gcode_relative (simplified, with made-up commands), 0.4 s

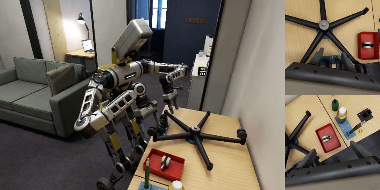R 431 -218 261, 42 0 -91, 0 -100 0, 110. L 402 98 212, 43 0 -90, 0 -100 0, 56. Base. Camera 782 -789 767, -53 73 -44, 80 60 3

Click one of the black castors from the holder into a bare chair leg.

T1 G91 G1 X0.1 Y0.3 Z0.0
T2 G91 G1 X-0.4 Y0.6 Z-0.2
M100 (base) 0.0 0.0 12.0
